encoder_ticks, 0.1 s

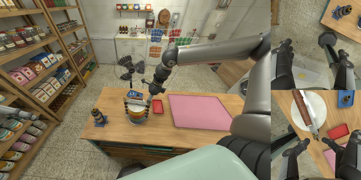R joints 124 50 -126 121 -62 13 -159, 478 -225 277, 7 15 -99, 74 -67 -5, 32, tips 0 -26 145, 23 99 133, 0 24 147, -23 101 131. L joints -3 134 17 124 -71 42 -131, 392 370 447, 0 0 -100, 0 -100 0, 126, tips 0 76 145, 23 -74 147, 0 -74 147, -23 -74 147. Torso joints 885. Base. Head -16 45. Camera 132 -22 754, 68 -20 -71, -28 -96 0
3461,2622,611,3422,1344,2199,236,32,0,-26,145,23,99,133,0,24,147,-23,101,131,2018,3569,2244,3455,1240,2525,557,126,0,76,145,23,-74,147,0,-74,147,-23,-74,147,885,0,0,2048,1865,2560

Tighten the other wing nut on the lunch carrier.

3457,2622,611,3423,1346,2194,242,31,0,-24,145,23,102,129,0,22,147,-23,103,129,2018,3569,2244,3455,1240,2525,557,126,0,76,145,23,-74,147,0,-74,147,-23,-74,147,885,0,0,2048,1866,2560
